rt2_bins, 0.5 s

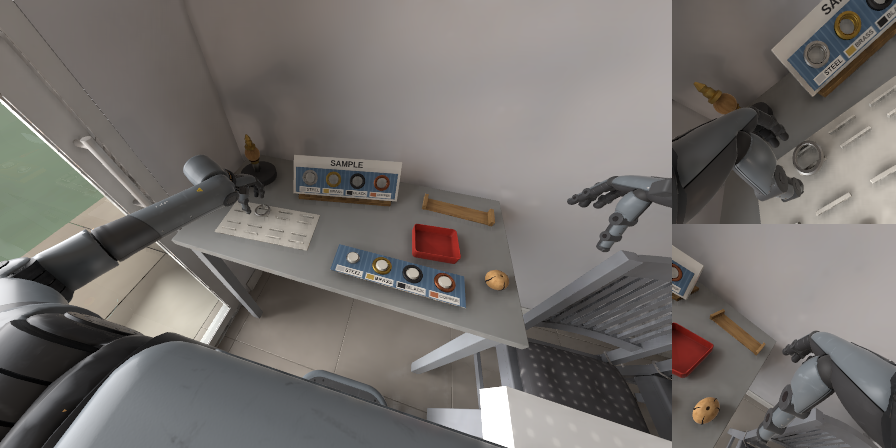R 533 -395 253, -1 1 -100, 100 -3 -1, 96, tips 17 -13 122, 29 106 123, 6 107 124, -18 107 121. L 567 430 52, -1 0 -100, -100 -3 1, 61, tips 17 -8 123, 27 -85 125, 6 -85 125, -13 -40 67. Base. Camera 124 20 594, 61 17 -78, 26 -96 0

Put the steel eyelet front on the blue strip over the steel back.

0 128 128 128 128 128 128 0 128 128 128 128 128 128 128 128 128 128 128 128 128 122 125 128 128 126 93 128 128 128 128 128 128 128 128 128 128 128 128 128 128 128
